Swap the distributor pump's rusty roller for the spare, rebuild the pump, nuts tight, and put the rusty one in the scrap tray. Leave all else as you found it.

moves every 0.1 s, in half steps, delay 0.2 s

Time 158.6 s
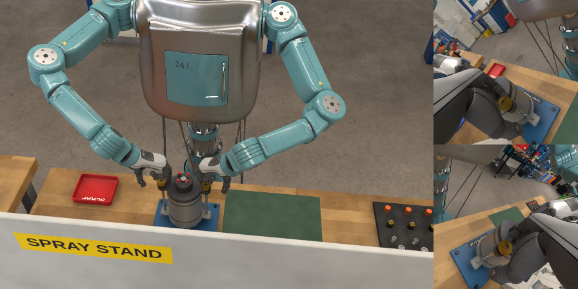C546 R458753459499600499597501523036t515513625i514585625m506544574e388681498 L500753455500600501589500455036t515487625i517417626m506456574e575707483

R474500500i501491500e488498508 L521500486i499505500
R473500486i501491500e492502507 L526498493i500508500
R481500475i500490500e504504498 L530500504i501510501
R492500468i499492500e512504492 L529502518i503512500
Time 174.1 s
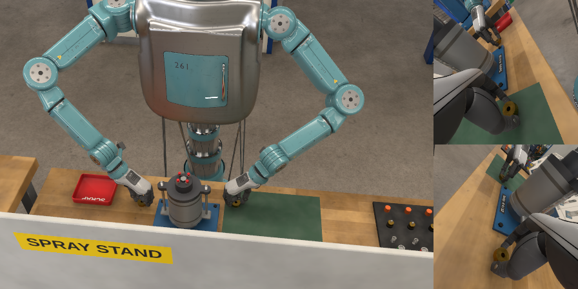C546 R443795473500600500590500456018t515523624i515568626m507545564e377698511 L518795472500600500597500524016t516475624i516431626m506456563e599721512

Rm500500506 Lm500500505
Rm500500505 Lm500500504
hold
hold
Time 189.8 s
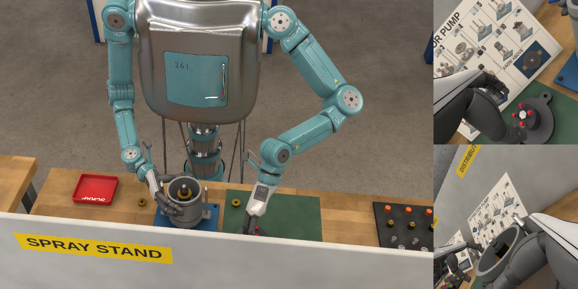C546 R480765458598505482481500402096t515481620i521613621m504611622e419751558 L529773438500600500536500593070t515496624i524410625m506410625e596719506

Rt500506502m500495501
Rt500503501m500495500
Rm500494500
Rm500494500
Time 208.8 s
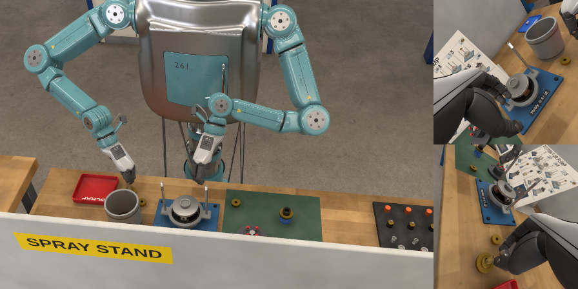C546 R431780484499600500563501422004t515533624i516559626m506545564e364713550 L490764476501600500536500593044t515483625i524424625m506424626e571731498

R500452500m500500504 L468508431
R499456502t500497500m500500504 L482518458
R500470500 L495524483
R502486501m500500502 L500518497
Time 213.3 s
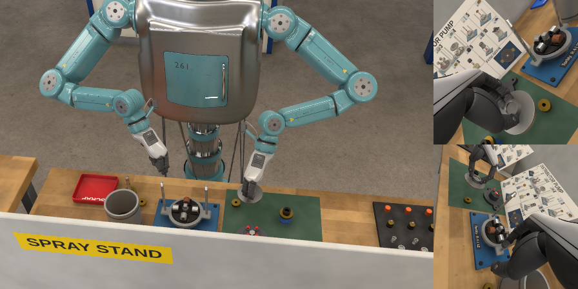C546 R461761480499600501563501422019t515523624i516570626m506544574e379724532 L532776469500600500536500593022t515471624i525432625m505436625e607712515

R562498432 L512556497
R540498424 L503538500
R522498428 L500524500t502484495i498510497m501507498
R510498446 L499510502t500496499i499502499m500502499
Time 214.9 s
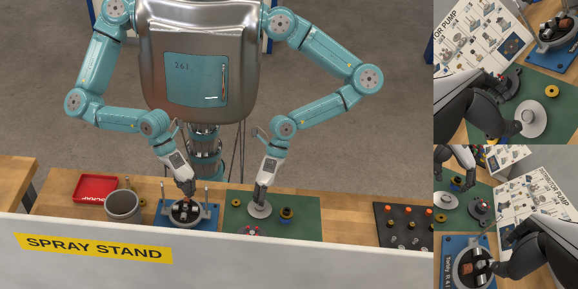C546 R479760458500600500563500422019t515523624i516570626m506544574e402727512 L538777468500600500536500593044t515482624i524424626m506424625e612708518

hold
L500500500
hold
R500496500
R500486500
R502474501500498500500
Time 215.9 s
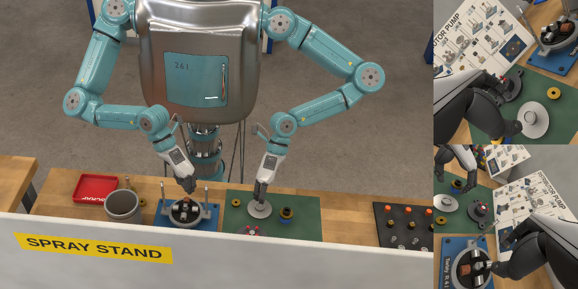C546 R479756458500600499565500424019t515523624i516570626m506544574e401725510 L538775468500600500536500593044t515482624i524424626m506424625e612706518

R503554528487428507500
R503558525487430507500
R501560521488440503500
R502556514492456501500
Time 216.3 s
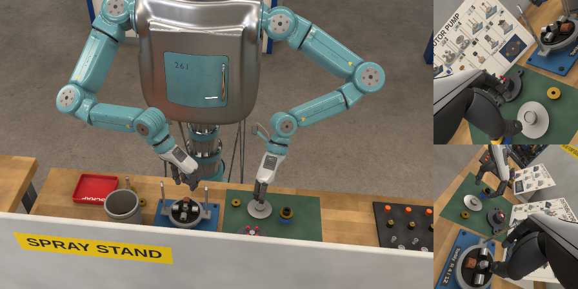C546 R479759462496600492587500451019t515523624i516570626m506544574e397722510 L538775468500600500536500593044t515482624i524424626m506424625e612706518

R501546508496478502500
R500530503
R499516502
hold
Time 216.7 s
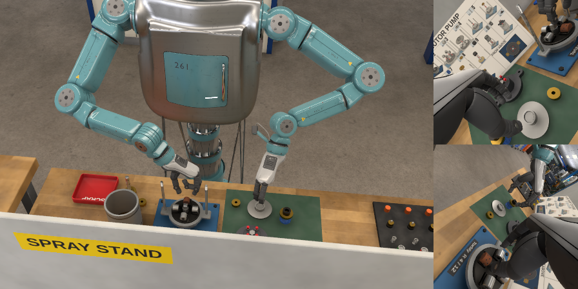C546 R480771465498599483599500488019t515523624i516570626m506544574e396723511 L538775468500600500536500593044t515482624i524424626m506424625e612706518

R500500500
hold
R500502500
R500508500
R500518500498498499500
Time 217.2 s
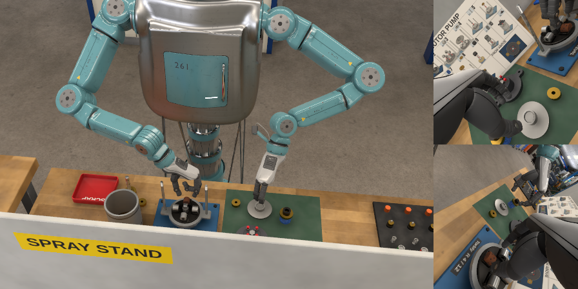C546 R480774465498599483599500489019t515523624i516570626m506544574e396723512 L538775468500600500536500593044t515482624i524424626m506424625e612706518

R501524498
R500528500t500505500i499495500
R500524500t500506500
R500518500i500494500
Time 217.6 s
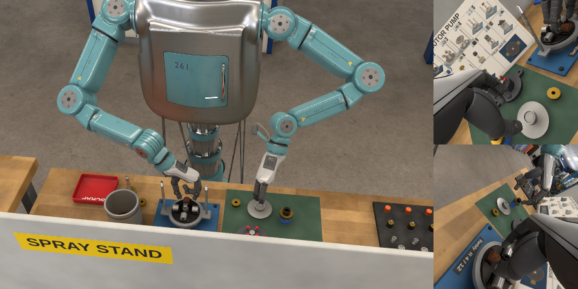C546 R480778465499598482599499489018t515524624i516570626m506544574e397725513 L538775468500600500536500593044t515482624i524424626m506424625e612706518

Rt500505500i501493500
Rt500504500i501494500
Rt500499500i501493500
Rt500502499i500496499
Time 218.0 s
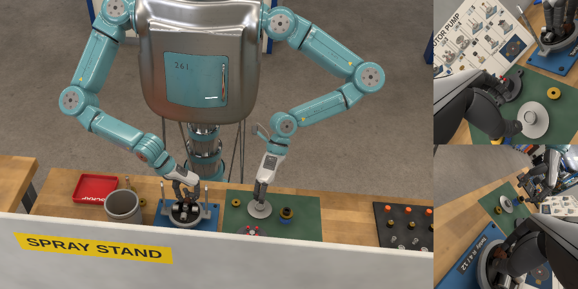C546 R480782465499598482599499489009t515530625i515563626m506544574e398726514 L538775468500600500536500593044t515482624i524424626m506424625e612706518

R500502500t501507498i501493497m500500498
Rt501510498i501493497m500500497
Rt501512497i501490497
Rm500500497
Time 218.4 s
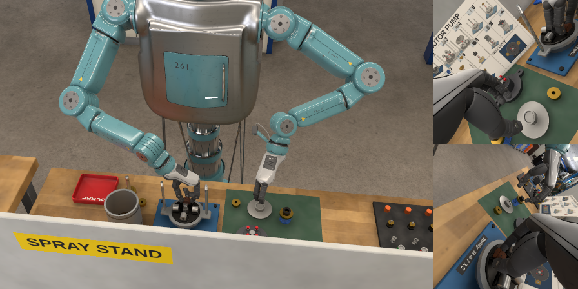C546 R480782465499598482599499489008t515530624i516561626m506544574e398726513 L538775468500600500536500593044t515482624i524424626m506424625e612706518

R500496500i502489497m500500497
R500486500m500500497
R500474500m500500497
R499462504
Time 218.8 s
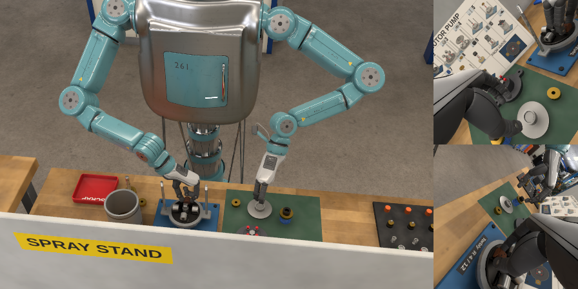C546 R480781465499598482599500489006t515531624i516561626m507544570e398726513 L538775468500600500536500593044t515482624i524424626m506424625e612706518

R496464515m500500497
R488498541
R481536566502500501500m500500497
R479556578
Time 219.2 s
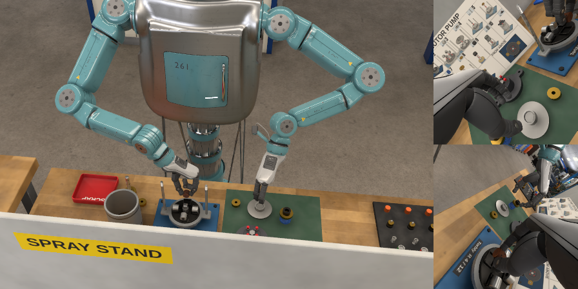C546 R479775468499598482599499489006t515531624i516560626m507544566e396724513 L538775468500600500536500593044t515482624i524424626m506424625e612706518

R481562572m500501497
R487562548
R493554525
R497540510
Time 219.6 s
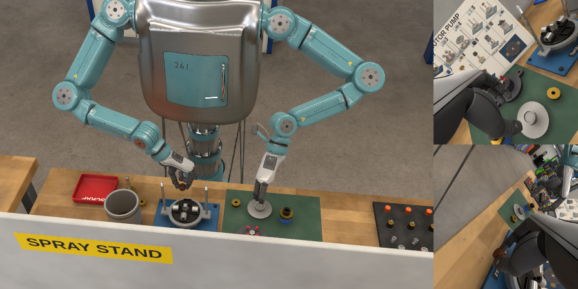C546 R475786483498598483599500489006t515531624i516560626m507545563e390728523 L538775468500600500536500593044t515482624i524424626m506424625e612706518

R500526503t501507498i501493498
R500512500t500502500i500498500
Rt500499500i500501500
Rt500498500i500501500
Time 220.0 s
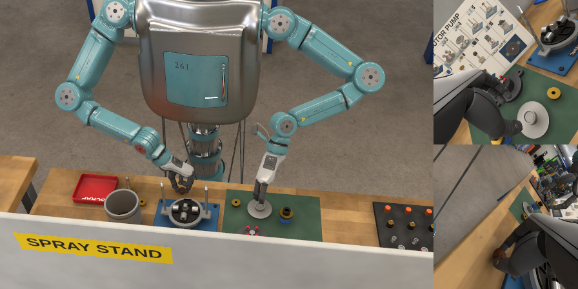C546 R474794485498599483599500489007t515531624i516561626m507545563e390731527 L538775468500600500536500593044t515482624i524424626m506424625e612706518

Rt500498500i500502500
Rt500498500i500502500
Rt500494500i499508500m500500502
Rm500497504
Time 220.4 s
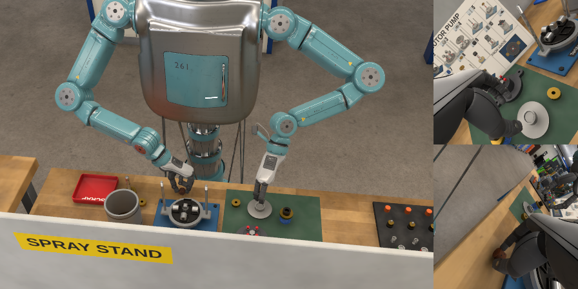C546 R474794485498599483599500490010t515529624i516563626m507545563e390731527 L538775468500600500536500593044t515482624i524424626m506424625e612706518

Rt500496500m500499505
Ri500502499m500500506
Rm500500506
Rm499500506
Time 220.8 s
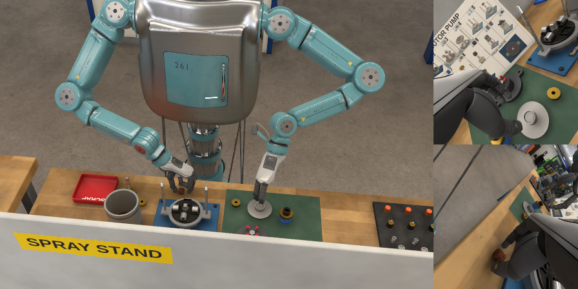C546 R474794485498599483599500489018t515523624i515570626m507543566e390731527 L538775468500600500536500593044t515482624i524424626m506424625e612706518

Rm500499503
Rm500500502
R500496500
R500486500
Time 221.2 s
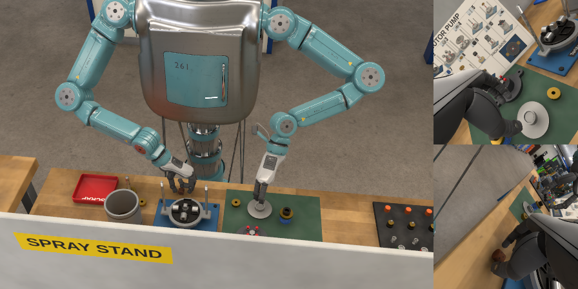C546 R474794485498599483599500489019t515523624i515571625m506543573e390731527 L538775468500600500536500593044t515482624i524424626m506424625e612706518

R500468500
R498446499
R494426498
R480412497
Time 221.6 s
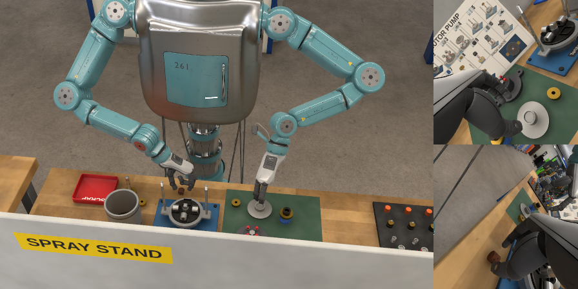C546 R475789485498598483599500490019t515523624i515571625m507543574e389730527 L538775468500600500536500593044t515482624i524424626m506424625e612706518

R465412493500510500500
R453430488500536500500
R443452488502562501500
R434470486502574501500
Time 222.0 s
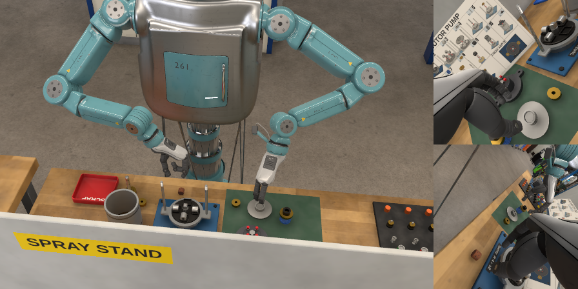C546 R469771483497598483599500483019t515523624i515571625m507543574e383724525 L538775468500600500536500593044t515482624i524424626m506424625e612706518

R426478484500576500500
R417486482499578502500
R411492480499578502500
R409494479499578502500e486498530
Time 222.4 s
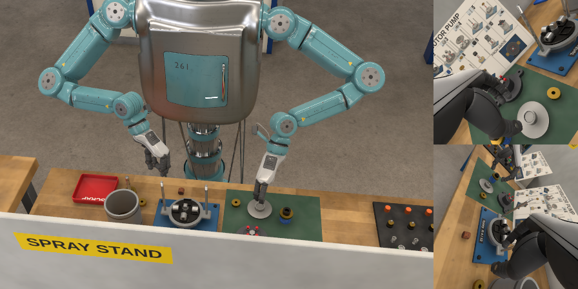C546 R454765481489599487576500435019t515523624i515571625m507543574e377724534 L538775468500600500536500593044t515482624i524424626m506424625e612706518

R409492479499576502500
R409492479499576502500
R409494479500578500500
R409494479500578500500
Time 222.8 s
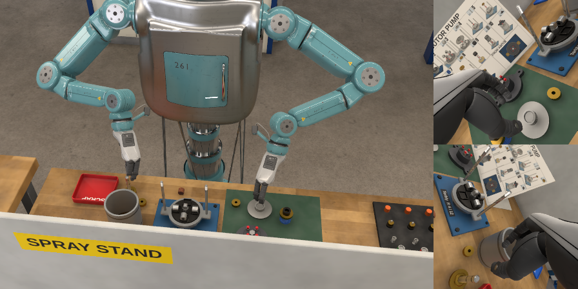C546 R434763477483598495528500404019t515523624i515571625m507543574e374724541 L538775468500600500536500593044t515482624i524424626m506424625e612706518

R411494480502576501500
R417494482500570503500
R427496486500560503500
R447498489502544501500
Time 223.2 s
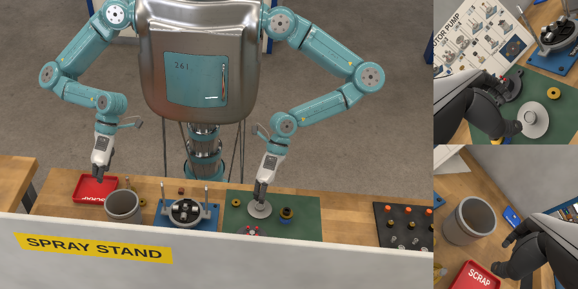C546 R417761473484599504479500402019t515523624i515571625m507543574e375725543 L538775468500600500536500593044t515482624i524424626m506424625e612706518

R469498494502526501500e503498487
R488500496500512500500
hold
R500500500
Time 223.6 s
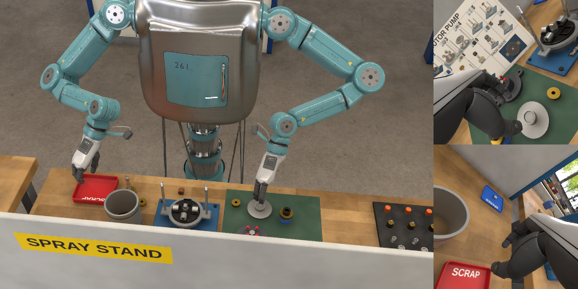C546 R405760471485598509447500415019t515523624i515571625m507543574e376726541 L538775468500600500536500593044t515482624i524424626m506424625e612706518

hold
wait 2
B500499505
B502496518
B505493534
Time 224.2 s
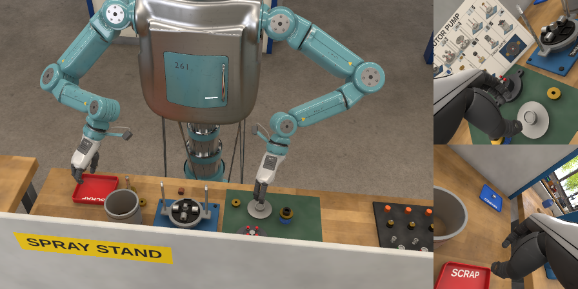C546 R405760471485599509446500416019t515523624i515571625m507543574e376726540 L538775468500600500536500593044t515482624i524424626m506424625e612706518

B507491548
B508489559
B509488565
B510488567
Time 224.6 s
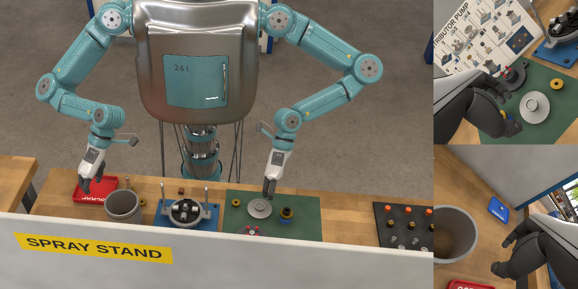C546 R413760459484598508456500410019t515523624i515571625m507543574e376726528 L546775472500600500525500597044t515482624i524424626m506424625e613706528

B510488566
B509489560
B507491549
B505493536
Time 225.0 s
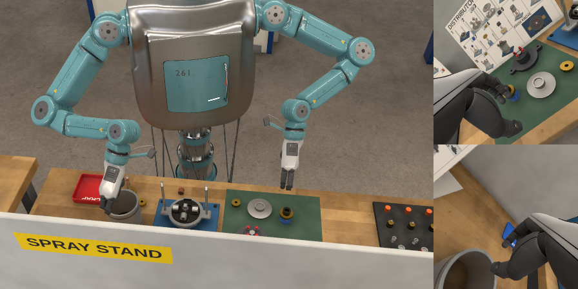C546 R431760442483598504476500403019t515523624i515571625m507543574e380726501 L558775482500600500504500600044t515482624i524424626m506424625e612706551

B502496521
hold
hold
L500500500
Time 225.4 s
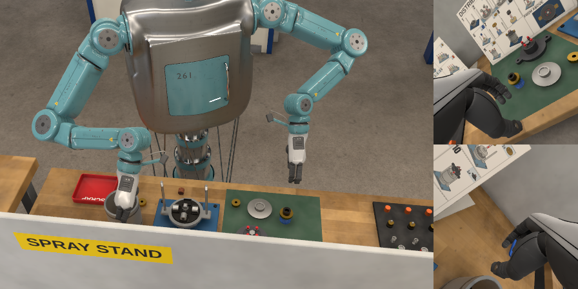C546 R440760435483598503485500401019t515523624i515571625m507543574e385726487 L563775487500600500495500600044t515482624i524424626m506424625e610706563

hold
hold
hold
R491504493
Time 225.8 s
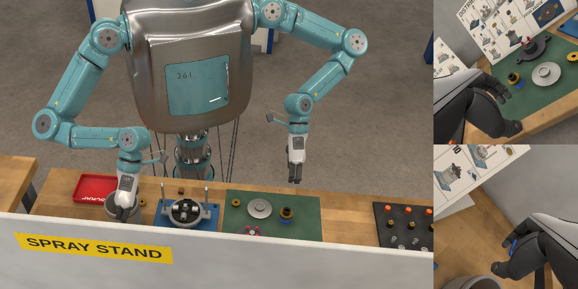C546 R440760435483599503485500401019t515523624i515571625m507543574e385726487 L563775487500600500495500600044t515482624i524424626m506424625e610706563

R475510483
R456516468
R438524456
R424530445
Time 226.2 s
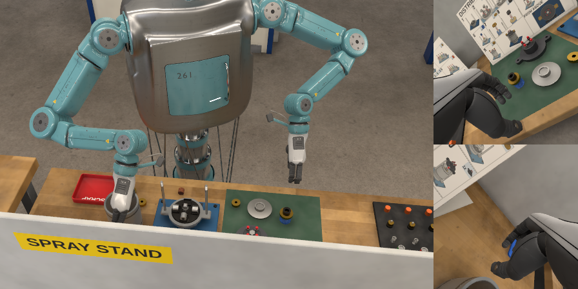C546 R436762433483598503485500401019t515523624i515571625m507543574e383725488 L563775487500600500495500600044t515482624i524424626m506424625e610706563

R418530440
R416530438
R415532440
R415532440e483478499
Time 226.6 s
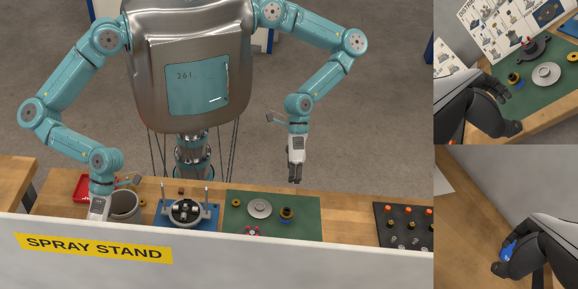C546 R422767423483598503485501401019t515523624i515571625m507543574e376719490 L563775487500600500495500600044t515482624i524424626m506424625e610706563

R416532438e489482494
R416532438
R418532440
R422530443
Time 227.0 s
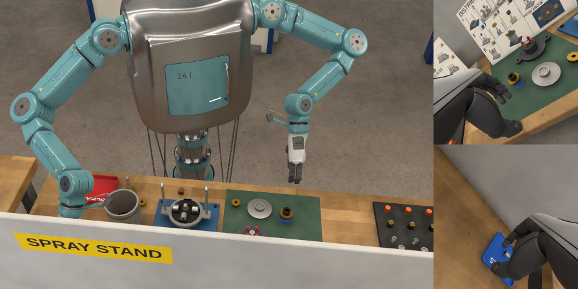C546 R404774409483598503485501401019t515523624i515571625m507543574e372715490 L563775487500600500495500600044t515482624i524424626m506424625e610706563

R433528449
R450520463
R470512476
R486506489
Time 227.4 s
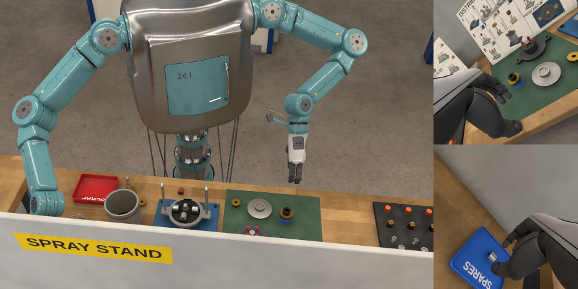C546 R387781397483599503485501401019t515523624i515571625m507543574e375715487 L563775487500600500495500600044t515482624i524424626m506424625e610706563

hold
hold
hold
R503512500
R503526500
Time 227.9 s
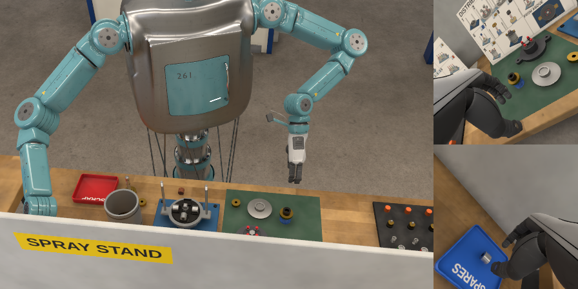C546 R383782394483599503485500401019t515523624i515571625m507543574e376716485 L563775487500600500495500600044t515482624i524424626m506424625e610706563

R503540500
R501546498t501503500i500498500
R501540498t501506500i500496500
R500528500
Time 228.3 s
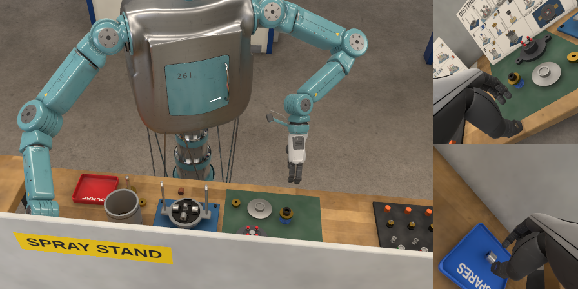C546 R383787394483599503485500401019t515523624i515571625m507543574e379718485 L563775487500600500495500600044t515482624i524424626m506424625e610706563

R500514503t500505500i500496500
Rt500504500i500496500
R500500500t500504500i500496500
Rt500504500i500496500
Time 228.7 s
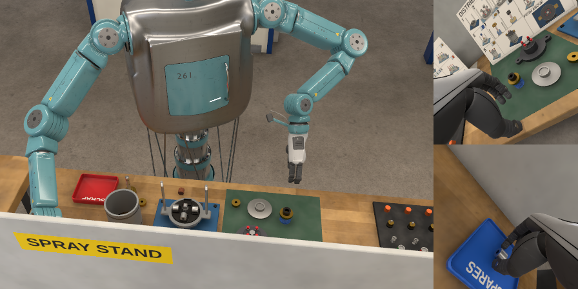C546 R383793394483599503485500401012t516528624i515567625m507543574e382720484 L563775487500600500495500600044t515482624i524424626m506424625e610706563

Rt500504500i500496500
Rt500502499i500498499
Rt500506498i501495498m500500499
Rt500510497i501491497m500500497
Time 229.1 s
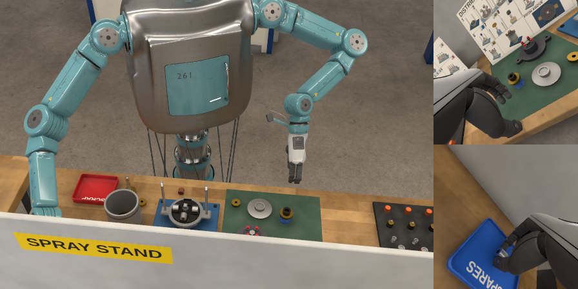C546 R383794394483598503485500401007t515532625i515564626m507543574e382720484 L563775487500600500495500600044t515482624i524424626m506424625e610706563

R500498500
R500488500t501510497i501491498m500500497
R502474501m500500497
R511456509m500500497
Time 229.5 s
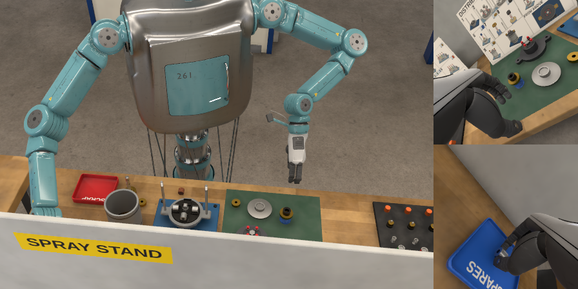C546 R383794394483598503485500401005t515533624i515563625m507543572e382720484 L563775487500600500495500600044t515482624i524424626m506424625e610706563

R523444519i502490497m500500497
R548448536
R569460552m500500497e473486522
R581466559
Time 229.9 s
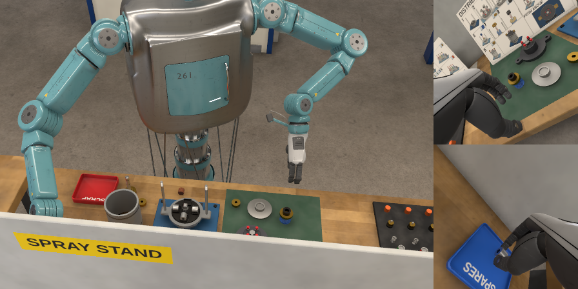C546 R386785396483598502485500401005t515534624i515563625m507544568e377718486 L563775487500600500495500600044t515482624i524424626m506424625e610706563

R582466560m500500497
R581466559
R580466561
R581468562m500501499
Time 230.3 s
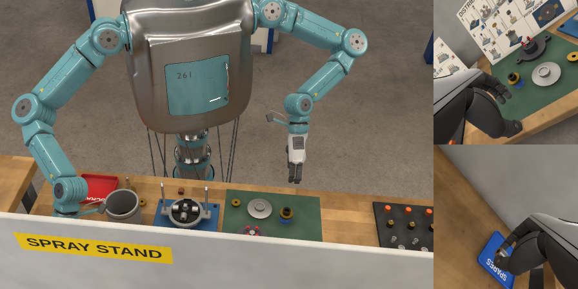C546 R402777408483598502485499401005t515533624i516563625m507544565e373716491 L563775487500600500495500600044t515482624i524424626m506424625e610706563

R582466560
R584466559
R581466559
R576470555e535524485
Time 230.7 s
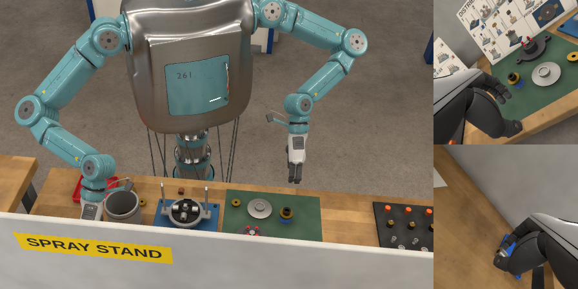C546 R419769421483599502485499401005t515533624i516563625m507544563e374719492 L563775487500600500495500600044t515482624i524424626m506424625e609706563

R567472548
R549478534
R531488522
R514496511
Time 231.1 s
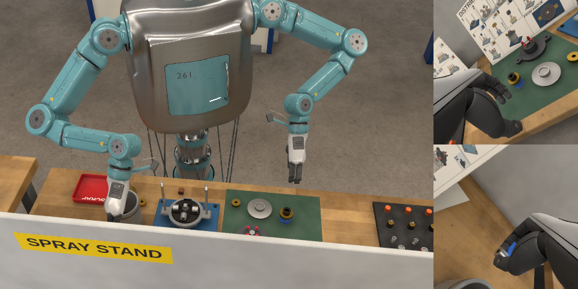C546 R435763433483599502485499401005t515533624i516563625m507545563e382724489 L563775487500600500495500600044t515482624i524424626m506424625e609706563

hold
R500500500
hold
B500500499
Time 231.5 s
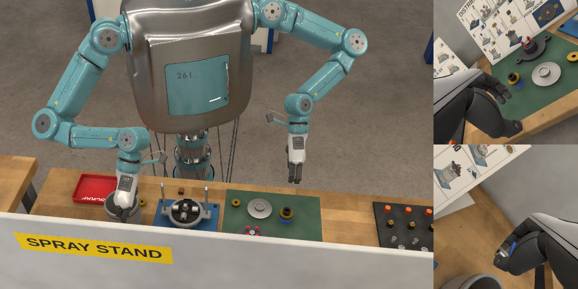C546 R439761436483599502485500401005t515533624i516563625m507545563e385726488 L563775487500600500495500600044t515482624i524424626m506424625e609706563

B499502491
B497505477
B495508461
B494511448
B493514439
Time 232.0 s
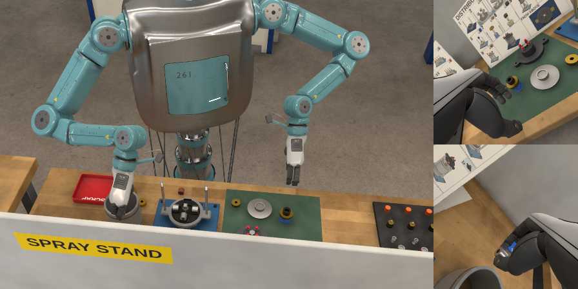C546 R436761438483599503482500402005t515533624i516563625m507545563e383726492 L561775485500600500498500600044t515482624i524424626m506424625e610706560

B492515434
B492514433
B493513437
Rt502509497 B494512444
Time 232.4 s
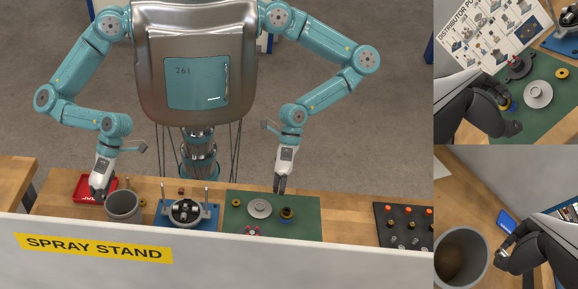C546 R418761455484599507462500408005t515533624i516563625m507545563e378726515 L550775475500600500519500598044t515482624i524424626m506424625e614706540

B495510455
B496507470
B498503486
hold
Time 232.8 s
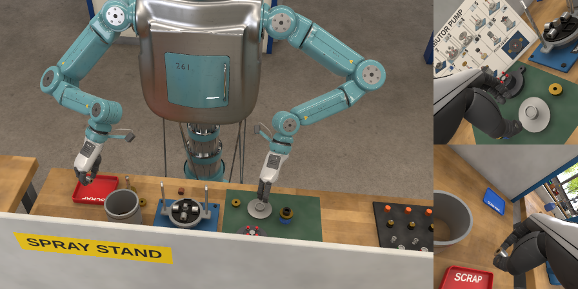C546 R407761468485599509449500414005t516533624i516563625m507545563e377726538 L541775468501600500533500594044t515482624i524424626m506424625e613706521

hold
hold
hold
hold
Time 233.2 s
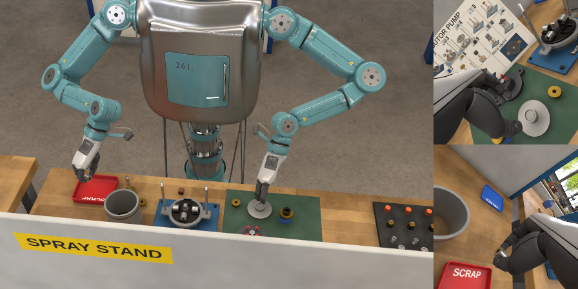C546 R406761471486599509446500416005t516533624i516563625m507545563e377726541 L539775468500600500536500593044t515482624i524424626m506424625e613706518

hold
R512500502500492500500 L497516500
R527502504500480500500 L496530499
R553504507500464500500 L494536498
R575504509500450500500 L493532499
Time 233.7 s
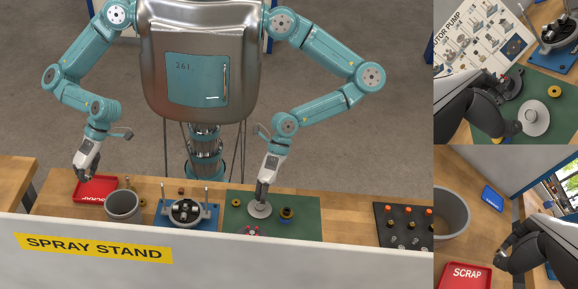C546 R407761471485598509448500414005t516533624i516563625m507545563e377726541 L539776468500600500536500593044t515482624i524424626m506424625e613707519

R591506511500438500500 L496520499
R600506513500430500500 L498508499
R602506512501428498500
R604506511501428498500e509500479
